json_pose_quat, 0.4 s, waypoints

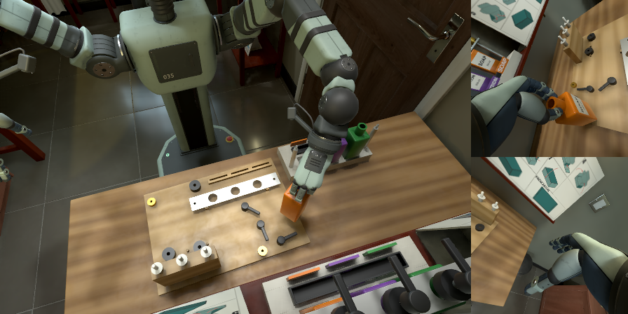R 475 -330 1138, 1 1 -100, 96 -29 0, 81, tips 13 -10 103, 18 89 104, 3 90 105, -11 90 102. L 631 195 980, 0 0 -100, -74 67 0, 18, tips 13 -24 104, 20 -53 106, 5 -55 105, -8 -36 47. Base. Camera 852 -2 1536, -52 12 -84, 28 96 -3
{"right": {"position": [0.475, -0.330, 1.138], "rotation": [0.001, -0.803, -0.597, -0.005], "gripper": 0.081, "thumb": [0.013, -0.010, 0.103], "index": [0.018, 0.089, 0.104], "middle": [0.003, 0.090, 0.105], "ring": [-0.011, 0.090, 0.102]}, "left": {"position": [0.631, 0.195, 0.980], "rotation": [0.002, -0.407, 0.913, -0.001], "gripper": 0.018, "thumb": [0.013, -0.024, 0.104], "index": [0.020, -0.053, 0.106], "middle": [0.005, -0.055, 0.105], "ring": [-0.008, -0.036, 0.047]}, "base": [0.000, 0.000, 0.000]}

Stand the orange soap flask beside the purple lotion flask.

{"right": {"rotation": [0.000, -0.802, -0.598, -0.005]}, "left": {"position": [0.580, 0.272, 0.980], "rotation": [-0.002, -0.271, 0.963, 0.004], "gripper": 0.003, "thumb": [0.014, -0.037, 0.100], "index": [0.019, -0.045, 0.103], "middle": [0.005, -0.049, 0.103], "ring": [-0.008, -0.035, 0.048]}, "base": [0.000, -0.001, 0.000]}
